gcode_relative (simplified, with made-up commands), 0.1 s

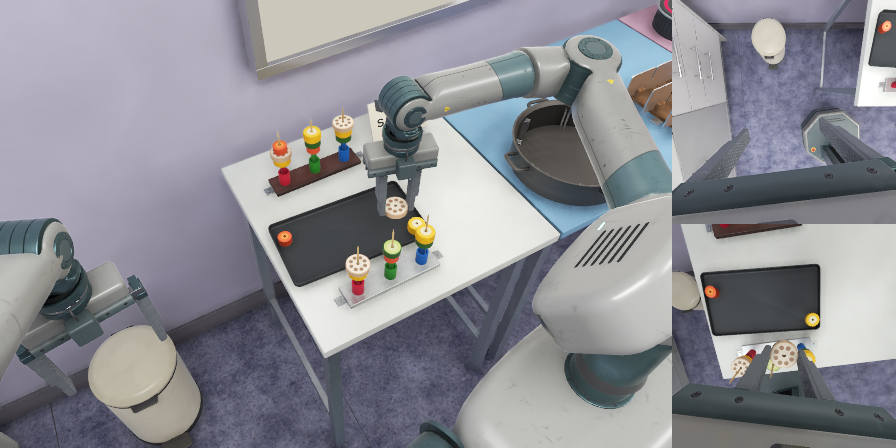R 542 -157 181, 1 0 -100, -41 -91 0, 48. L 496 416 295, 0 0 -100, 0 -100 0, 128. Base. Camera 20 338 1014, 52 -35 -78, -59 -81 -3

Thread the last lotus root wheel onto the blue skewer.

T1 G91 G1 X-12.3 Y-10.4 Z1.0 A-0.1 B-0.1 C-0.7 S38.1
T2 G91 G1 X-0.1 Y-0.4 Z0.2
